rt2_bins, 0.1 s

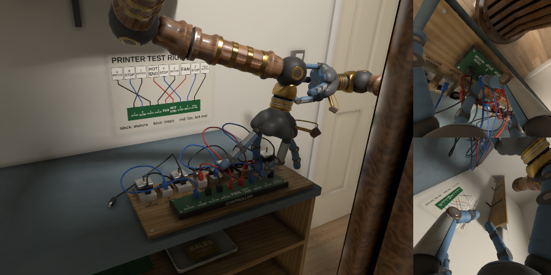R 583 -326 253, 33 94 0, 0 0 100, 24, tips 0 -21 179, 146 0 157, 0 22 178, -146 0 157. L 416 -113 52, 0 25 -97, -100 0 0, 4, tips 0 12 178, 140 0 161, 1 -12 178, -137 0 165. Base. Camera -176 386 451, 82 -44 -37, -47 -88 1

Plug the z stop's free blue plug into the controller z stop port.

0 128 128 128 128 128 128 224 128 128 128 128 128 128 128 128 128 128 128 128 128 128 126 128 128 128 255 128 128 128 128 128 128 128 128 128 128 128 128 128 128 128
